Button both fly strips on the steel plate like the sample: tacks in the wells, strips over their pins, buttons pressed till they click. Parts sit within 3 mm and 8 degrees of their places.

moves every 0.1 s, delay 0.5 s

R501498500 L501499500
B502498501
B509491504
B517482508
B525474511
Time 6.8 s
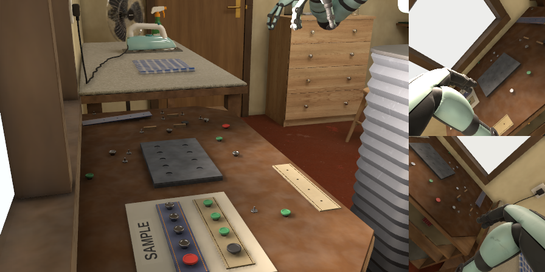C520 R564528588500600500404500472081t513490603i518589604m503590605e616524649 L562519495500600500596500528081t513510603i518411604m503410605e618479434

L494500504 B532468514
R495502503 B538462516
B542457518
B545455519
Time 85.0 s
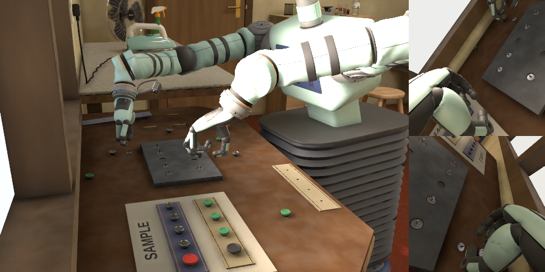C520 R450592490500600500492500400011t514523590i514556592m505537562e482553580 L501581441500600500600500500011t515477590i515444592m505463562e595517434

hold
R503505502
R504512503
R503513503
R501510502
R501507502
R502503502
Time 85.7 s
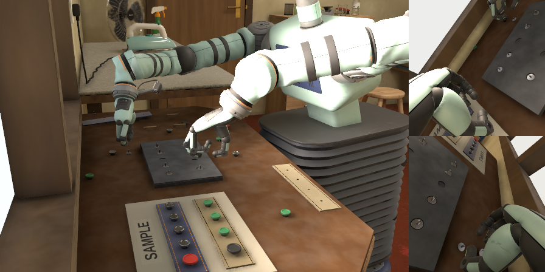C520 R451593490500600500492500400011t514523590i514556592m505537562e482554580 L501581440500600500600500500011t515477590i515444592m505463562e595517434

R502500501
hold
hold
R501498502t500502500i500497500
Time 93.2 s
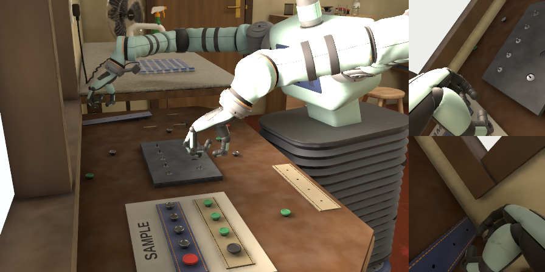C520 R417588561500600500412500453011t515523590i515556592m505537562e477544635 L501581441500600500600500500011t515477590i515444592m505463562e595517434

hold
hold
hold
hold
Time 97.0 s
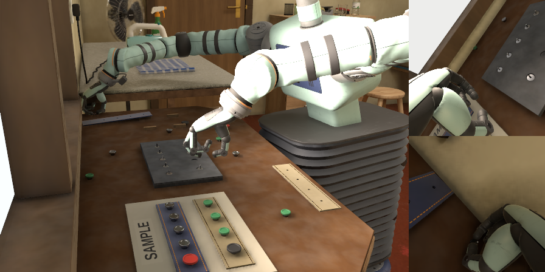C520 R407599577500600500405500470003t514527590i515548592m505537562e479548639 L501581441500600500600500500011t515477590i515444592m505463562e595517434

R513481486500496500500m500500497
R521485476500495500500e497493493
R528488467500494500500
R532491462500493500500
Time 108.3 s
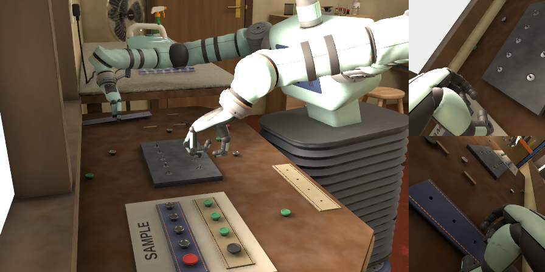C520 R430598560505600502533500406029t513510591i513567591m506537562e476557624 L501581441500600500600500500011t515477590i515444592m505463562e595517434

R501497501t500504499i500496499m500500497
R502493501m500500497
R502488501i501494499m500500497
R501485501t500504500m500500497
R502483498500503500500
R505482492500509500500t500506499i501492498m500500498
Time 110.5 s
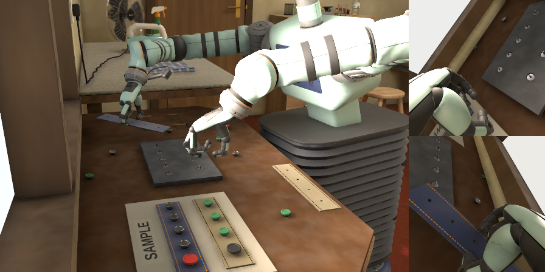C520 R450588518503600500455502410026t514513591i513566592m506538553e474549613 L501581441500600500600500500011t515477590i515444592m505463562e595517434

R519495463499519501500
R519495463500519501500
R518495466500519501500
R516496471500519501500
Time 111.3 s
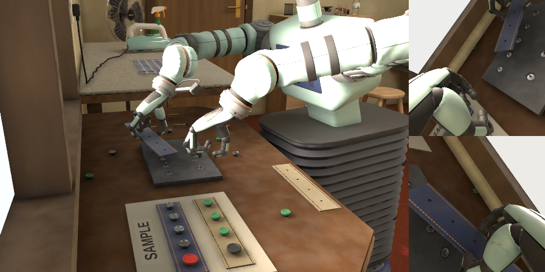C520 R466586484501600500414501449026t514513591i513566592m506538553e484543574 L501581440500600500600500500011t515477590i515444592m505463562e595517434

hold
hold
hold
Rt498507498
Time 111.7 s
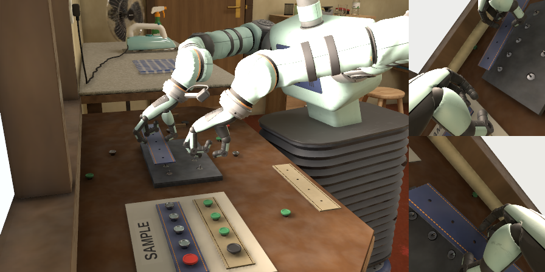C520 R471585474500600500404500472026t514513591i513566592m506538553e496541558 L501581440500600500600500500011t515477590i515444592m505463562e595517434

R500498502
hold
hold
hold
R503501503498501500500
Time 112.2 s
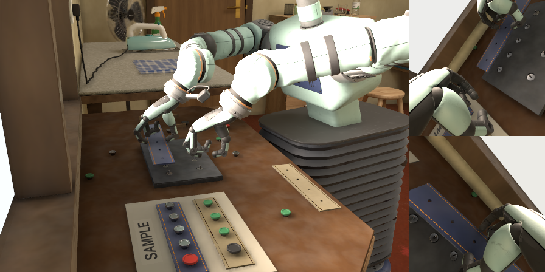C520 R471585474500600500404500474026t514513591i513566592m506538553e498541556 L501581441500600500600500500011t515477590i515444592m505463562e595517434

R506504504496501500500
R507507504495500499500
R507509504495501499500
R505510503496501499500e496505504
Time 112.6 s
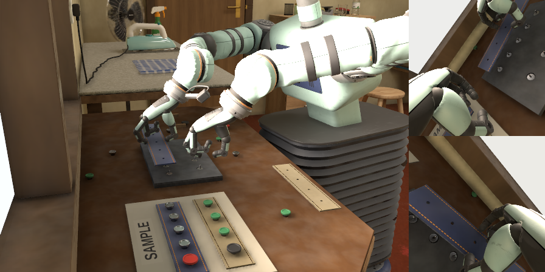C520 R471585474500600500404500474026t512513591i513566592m506538553e498541556 L501581440500600500600500500011t515477590i515444592m505463562e595517434

R504509502
R502506502499500500500
R501503502t501507498
R500503502
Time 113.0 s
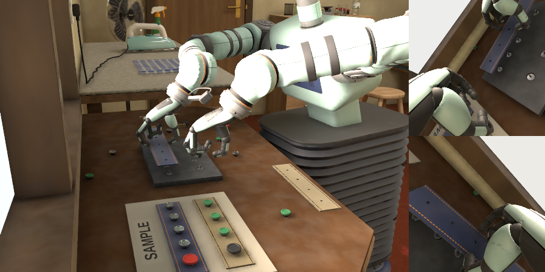C520 R473588475500600495403499474026t512513591i513566592m506538553e495542559 L501581440500600500600500500011t515477590i515444592m505463562e595517434

R501503502
R501503502
R501502501
R501502501
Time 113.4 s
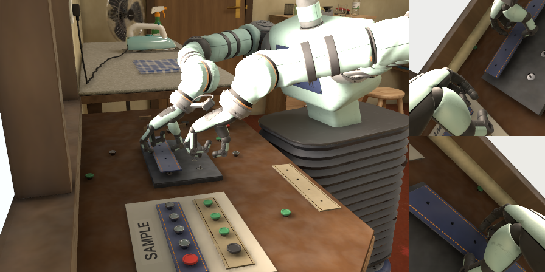C520 R474592475501600491403499475026t512513591i513566592m506538553e494544560 L501581440500600500600500500011t515477590i515444592m505463562e595518434

R501502502
hold
hold
hold
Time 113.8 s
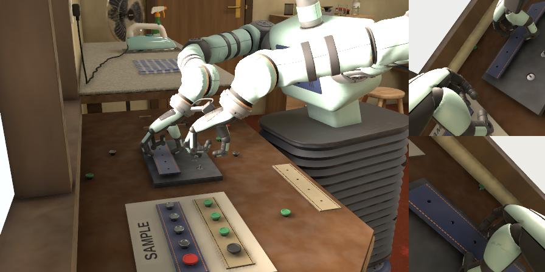C520 R474594475501600491403499475026t513513591i513566592m506538553e494545560 L501581440500600500600500500011t515477590i515444592m505463562e595518434

Rt500504499i501496499 L507499502500498500500t499505500i499495500
Rt499500500i500499500 L515501503500496500500t498511501i498489500
R501497501t500499500i500501500 L524503504500496500500t498515502i498485502
R501496501t499498500i499502500 L532505504500495500500t499512502
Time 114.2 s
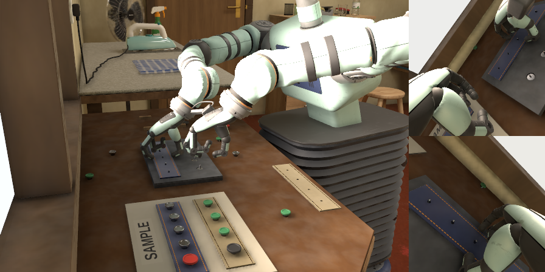C520 R474596475501600491403499475026t513513591i513566592m506538553e494546560 L501581440500600500600500500011t515477590i515444592m505463562e595518434

R501493502t500497500i499503500 L540507505500494500500
R501492502t500495502i499505502m500499504 L545508506500494499500t500502501
R501492502m500500505 L547508506500495499500
R499492503i500502501m500500505 L547509505500495499500
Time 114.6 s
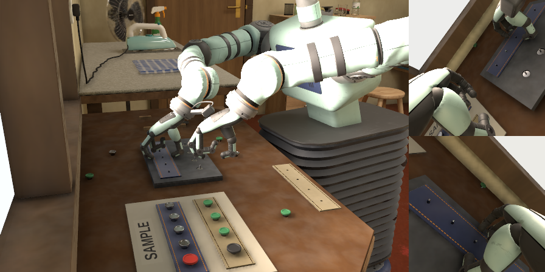C520 R474596475501600491403499475026t512513591i513566592m506538553e494546560 L505582441500600500600500504022t513484591i513437592m505463562e598518434

R493488511500499500500m500500505 L547508505500494499500
R486485520501497500500m500499504 L546506506500494499500
R479487530502496500500m500499503 L540505506500495500500e536506517
R474491536502496501500 L533506504500495500500
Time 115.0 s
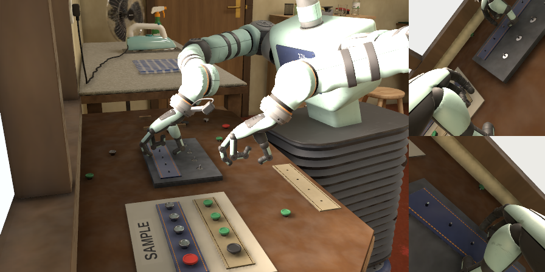C520 R474594475501600491403499475032t512509592i512570593m506537555e494545560 L523585443500600500599500513035t513493593i512428594m505463562e614519435

R471491539502496501500 L524506503500495499500
R470491540502496500500m500500501 L516504502500496499500
R470489540503495500500 L508501501
R472487539503495500500
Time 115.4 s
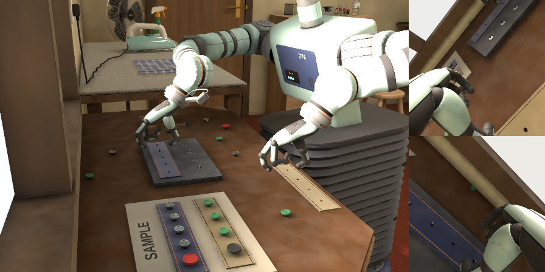C520 R470589481501600492404499472034t512508593i513571594m506537561e490543565 L543589445500600499598500521035t513493593i512428594m505463562e633520442

R475487534502496500500
R480490529502496500500e493494524 L501498501
R485492521502496500500
R490494514502497501500
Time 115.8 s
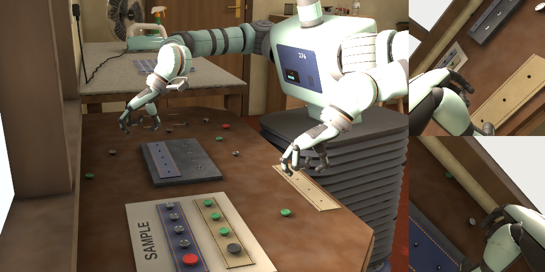C520 R457586498500600495406499466034t512508593i513571594m506536562e480542581 L552592446500600499596500528035t513493593i512428594m505463562e644522448

R496496507
R499498503
hold
hold
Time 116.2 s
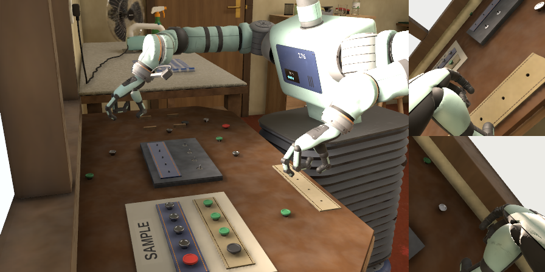C520 R446581511500600499409500460034t512508593i513571594m506536562e475540596 L552592446500600500596500528035t513493593i512428594m505463562e644522449

L500505503
L500512504501501500500
L501513503
L501510502
L501506502
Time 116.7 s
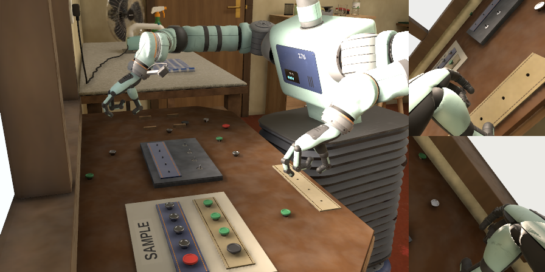C520 R444580514500600500409500458034t512508593i513571594m506536562e474539599 L552592446500600500596500527035t513493593i512428594m505463562e644522449

L501503501
hold
Lt501500500
Lt501501500
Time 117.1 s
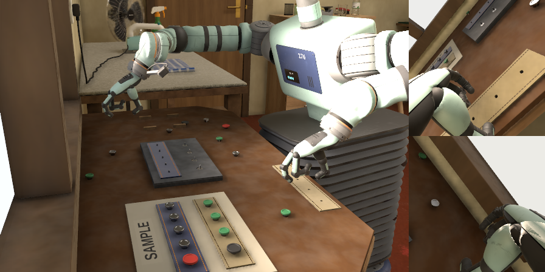C520 R444581514500600500409500458034t512508593i513571594m506536562e475539599 L552596447500600501596500527035t513493593i512428594m505463562e642522447

Li501500501
Lt500498498i500503498
Lt500494498i500505498
hold
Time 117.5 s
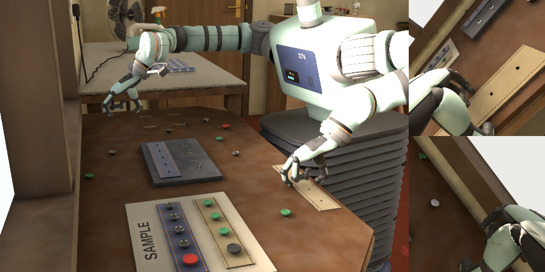C520 R444580514500600500409500458034t512508593i513571594m506536562e475539599 L552598447500600501596500527035t512493593i512428594m505463562e641522446

Li501504499
Lt501497500i501505500
Lt501495499i501505500
Lt500499500i500501500
Lt500497499i500503499
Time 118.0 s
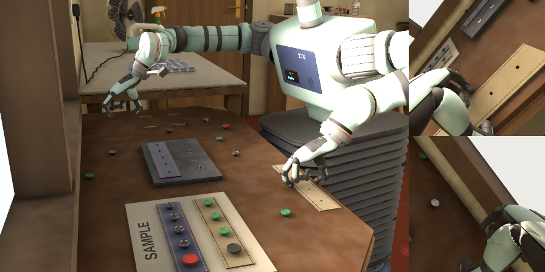C520 R444581514500600500409500458034t512508593i513571594m506536562e475539599 L552599447500600501596500527030t513490591i513432592m505463562e641522446

L500498501t500496499i500504499m500500498
L500494501t500495499i500505499m500500497
L501490501t500494499
L501486501i501506498m500500497
L498482502t500493499i501507498
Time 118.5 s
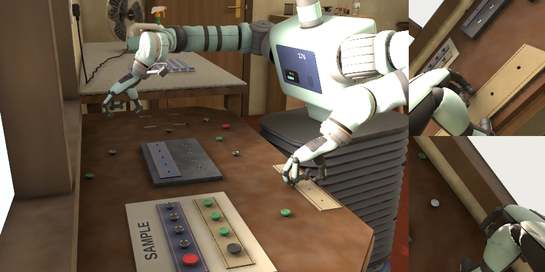C520 R444580514500600500409500458034t512508593i513571594m506536562e474539599 L552599447500600501596500527026t513487591i513435592m505463562e641522446

L486482504
L472483506t500492498i501508498m500500497
L461486508
L454489511
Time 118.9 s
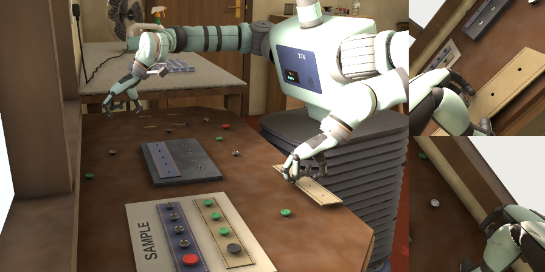C520 R444581514500600500409500458034t512508593i513571594m506536562e474539599 L552596447500600501596500527026t513487591i513435592m505463559e642522447

L453493514m500500498
L456496515
L458497517e444494490
L460498518m500499499e446494495
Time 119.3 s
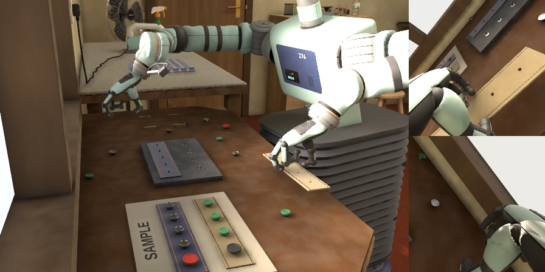C520 R444581514500600500409500458034t512508593i513571594m506536562e475539599 L541589448501600501596499527026t513487591i513434592m505463556e633520442

L463498519
L465499521
L466497523
L469496524
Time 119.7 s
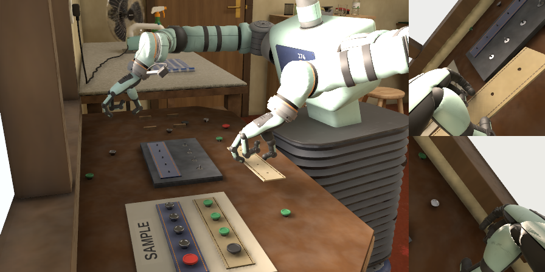C520 R444581514500600500409500458034t512508593i513571594m506536562e474539599 L523588453501600501596499527026t513487591i513434592m505463554e615519435

L472495525
L474494526
L478494525
L482494523e472495513
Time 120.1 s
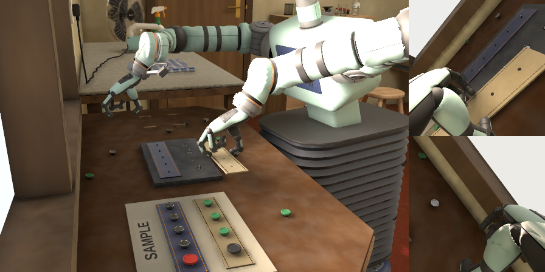C520 R444581514500600500409500458034t512508593i513571594m506536562e474539599 L506588462501600501596499527026t513487591i513434592m505462553e593517434

L488495518
L493496512
L497498506
hold
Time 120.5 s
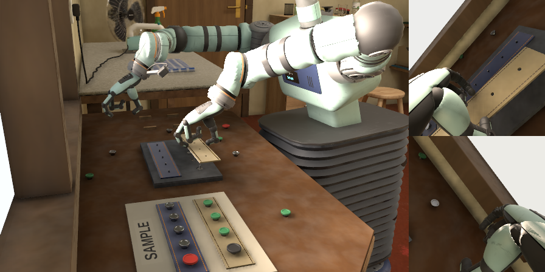C520 R444581514500600500409500458034t512508593i513571594m506536562e474539599 L494586472501600500596499527026t513487591i513434592m505462553e576516438

hold
L504501501501501501500
L507504502503501502500
L507508501504500502500
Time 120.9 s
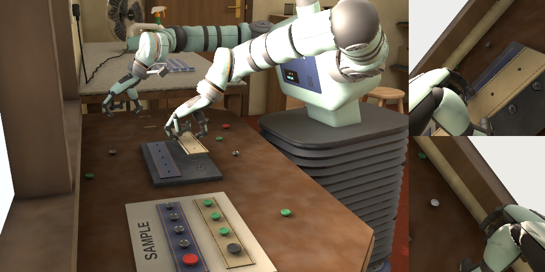C520 R444581514500600500409500458034t512508593i513571594m506536562e475539599 L489585479500600500596499527026t513487591i513434592m505462553e567514442

L507510502503500502500
R501498501 L505510501502500501500
L503509501
L502507501501500500500
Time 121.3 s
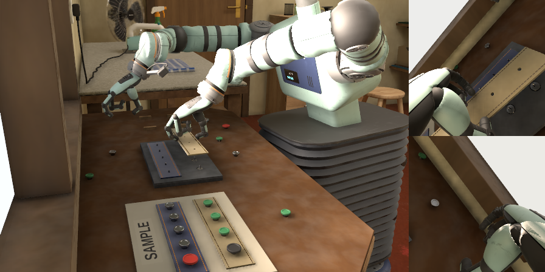C520 R444581514500600500409500458034t512508593i513571594m506536562e475539599 L489586479499600502597500526026t513487591i513434592m505462553e568515442

L501504501
L501503501
L501503501
L501503501
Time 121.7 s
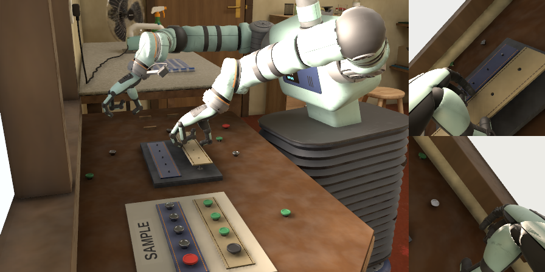C520 R444580514500600500409500458034t512508593i513571594m506536562e475539599 L491591480497600506597501526026t513487591i513434592m505462553e570518440

L501502501
L501502501
L501502501
L501501501
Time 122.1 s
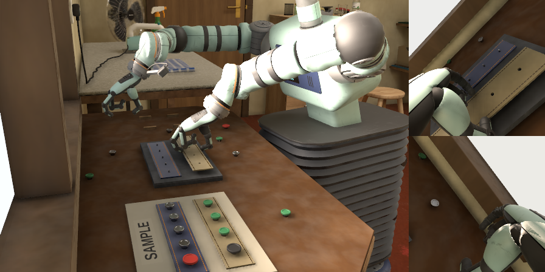C520 R444580514500600500409500458034t512508593i513571594m506536562e475539599 L492593480497600507597501526026t513487591i513434592m505462553e569520439

hold
hold
hold
R499494505500496500500 Lt500496500i501505499
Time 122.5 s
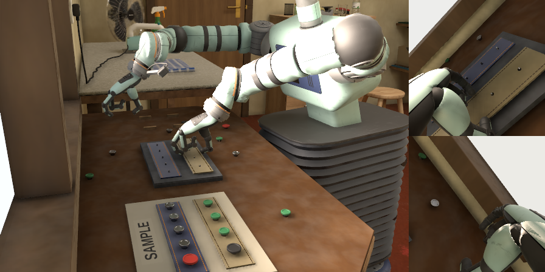C520 R444580514500600500409500458034t512508593i513571594m506536562e475539599 L492595480497600507597501526026t513487591i513434592m505462553e569521439

R497489509500492500500 L500498501t499500500i500501500
R495484515500489500500 L500497501t500501500i500499500
R492479520500488500500 L501496501t500502500i500498500
R490473524500487500500 L501494501t500503500i499497500
R489470526500487500500 L501492501t500505503i499494503m500501504
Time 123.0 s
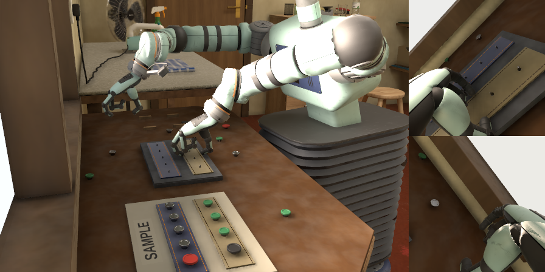C520 R444580514500600500410500456034t512508593i513571594m506536562e474539600 L492596480497600507597501526026t513487591i513434592m505462553e569522439

R490473524500487500500 L501492501t500504502m500500505
R492477521500487500500 L500492500500499501500m500500505
R494483515500489500500 L494489496501495502500m500500505
R497488510500491500500 L488486493502490503500t500501500m500501504
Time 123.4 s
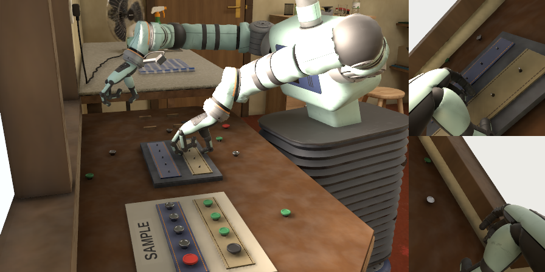C520 R441573521500600500418500443034t512508593i513571594m506536562e474537607 L492595480497600507597501526028t513488591i513433592m505462553e569521439

R499493505 L482488490503486504500
L478492488504484505500m500500502
L476496487505484505500e486503506
L475498486504484505500
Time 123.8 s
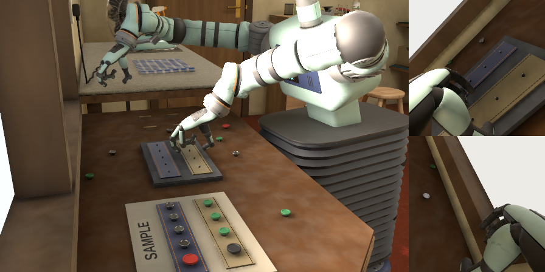C520 R436562530499600500431499428034t512508593i513571594m506536562e474534617 L491592480496600507596502528035t513493593i512428595m505463558e570520439

L474498487504483506500
L475498487504483506500
L475499486504483505500
L475499487504483505500
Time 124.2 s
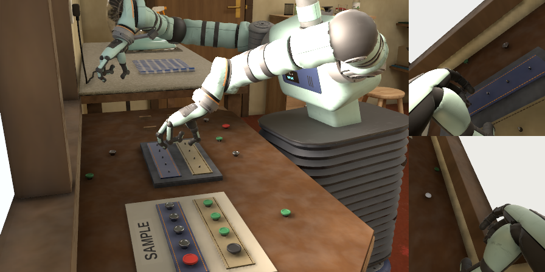C520 R435560532499600500435499424034t512508593i513571594m506536562e474534619 L482588475488599511588505547035t513493593i512428595m505463562e567520441

L475498487504484506500
L474498487504484506500e479508514
L475499487504483506500e478509516
L475499487503483505500e477511518
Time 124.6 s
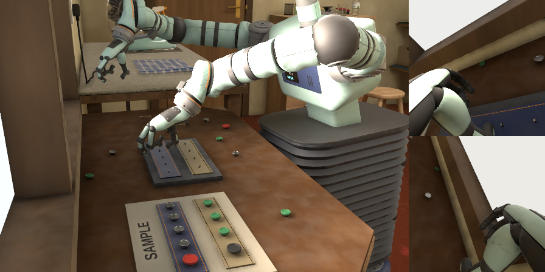C520 R435560532499600500435499424034t512508593i513571594m506536562e474533619 L470588468478597513572507569035t513494593i512428595m505463562e560522444

L475501487504483505500e477513520
L475505487504483506500
L478506488504483506500
L483506491504484505500
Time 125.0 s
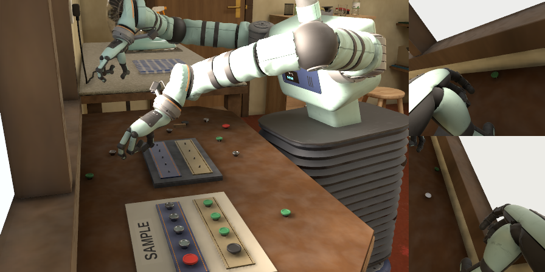C520 R435560532499600500435499424034t512508593i513571594m506536562e474534619 L456588461466593513549506587035t513494593i512428595m505463562e550526450

L488504494503486505500
L493502497502489504500
L497500499501493502500
hold
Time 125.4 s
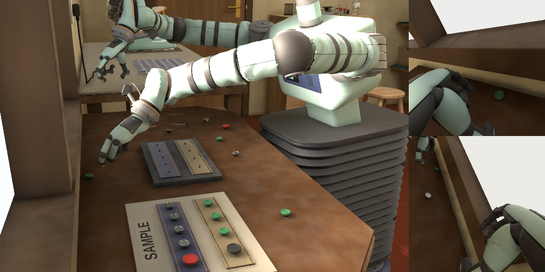C520 R435560532499600500435499424034t512508593i513571594m506536562e474533619 L446590456457590509528504596035t513494593i512428595m505463562e543529456

L502498500
hold
hold
hold
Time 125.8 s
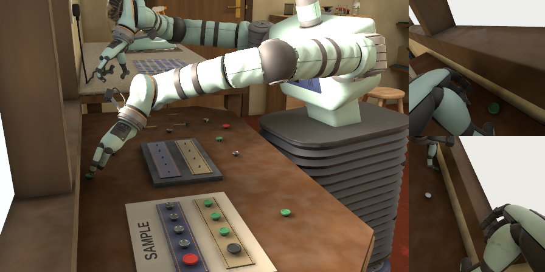C520 R435560532499600500435499424034t512508593i513571594m506536562e474533619 L441592453451587505509500600035t513494593i512428595m505463562e537535463

R502499499
hold
L502498500
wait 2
L500500501500500501500t500497498i501502497
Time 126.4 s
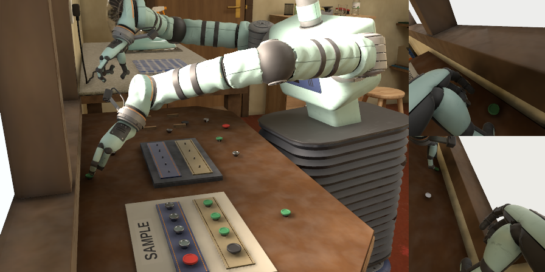C520 R435560532499600500435499424034t512508593i513571594m506536562e474533619 L440592453451587504508500600035t513494593i512428595m505463562e536535464

L498502501t501490497i501508496
L497504501t501487498i501511498
L496505501i501510499
L496506501t500497500i501505500
L496506501i500503500
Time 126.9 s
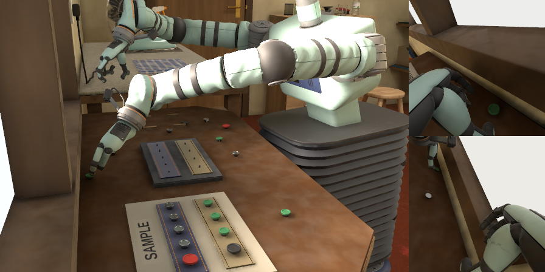C520 R436561532499600500435499424034t512508593i513571594m506536562e474533619 L440592453451587504508500600035t513493593i512428595m505463562e536535464

L496506501i500502500
L497506500500500501500t500499499
L498504501t500500499i500502499
L500502500t501497499i501504499m500500498
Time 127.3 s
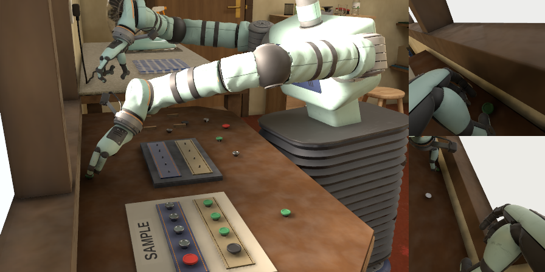C520 R436561532499600500435499424034t512508593i513571594m506536562e474533619 L438594454450587504508500600017t514481591i514439592m505463562e535537466

L501500501t500499500i500501500m500501500
Li500499500m500500501
Lm500500501
hold
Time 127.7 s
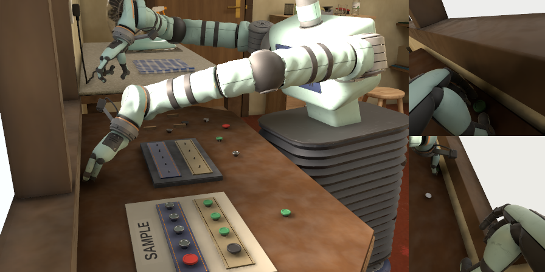C520 R436561532499600500435499424034t512508593i513571594m506536562e474533619 L436598454450586504508500600016t514481591i514442592m505463562e533541469

Lt500499500
hold
L503498500
hold
hold
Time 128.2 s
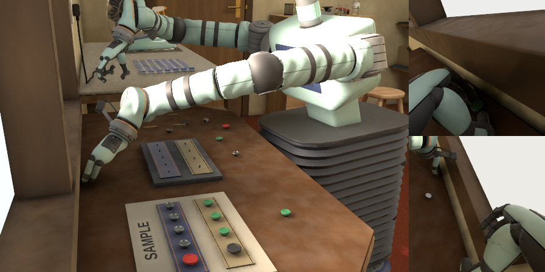C520 R436561532499600500435499424034t512508593i513571594m506536562e474533619 L435599454450586504508500600014t514479590i514442591m505464563e532542471

hold
Lt501495500i500504501
hold
Li501505500
Li501505500
Li501505500
Lt500501499i500502499m500500499
Lt500499498i500502497m500500497
